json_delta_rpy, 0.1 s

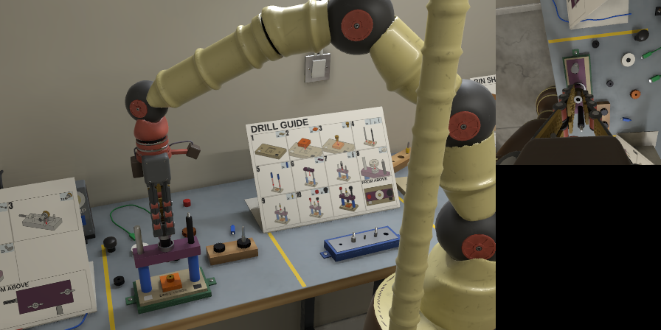R 398 495 185, 0 0 -100, 99 -14 0, 13. Base. Camera -503 656 765, 83 -33 -44, -39 -92 -3

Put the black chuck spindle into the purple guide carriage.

{"arm": {"position": {"x": 0.8, "y": -0.4, "z": -4.8}, "grip": 0.05}}
